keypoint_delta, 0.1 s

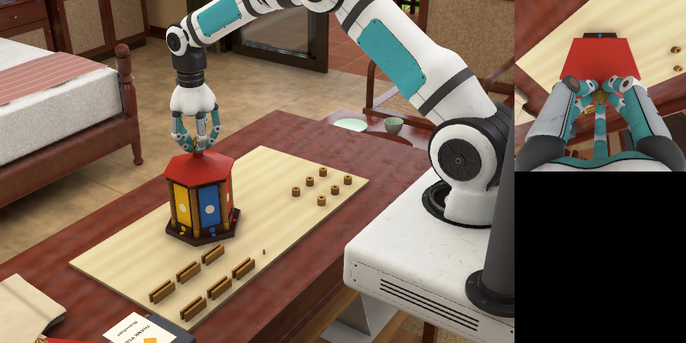R -164 641 1295, 0 100 0, 84 0 -54, 21, tips 0 -19 146, 18 -6 146, 10 15 146, -11 15 146, -19 -6 146. Base. Camera 875, -2 49 87, 100 4 0

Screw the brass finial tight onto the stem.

R500498500512499493489499507t500499500i499500500m500499500r500499500l501500500 B500500500
